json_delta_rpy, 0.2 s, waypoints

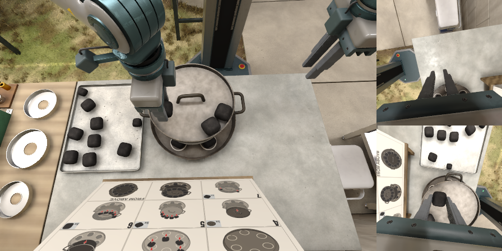R 625 -278 1020, -1 0 -100, -100 2 1, 43. L 527 115 1025, 0 0 -100, 100 -1 0, 27. Camera 824 -205 1426, -34 -2 -94, 2 100 -3

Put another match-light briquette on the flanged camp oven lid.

{"right": {"position": {"x": 40.9, "y": 64.2, "z": -16.1}, "rotation": {"roll": 0.3, "pitch": -0.5, "yaw": 0.0}, "grip": 0.32}, "left": {"position": {"x": -0.1, "y": 0.6, "z": 0.0}, "rotation": {"roll": -0.1, "pitch": 0.0, "yaw": 0.0}}}
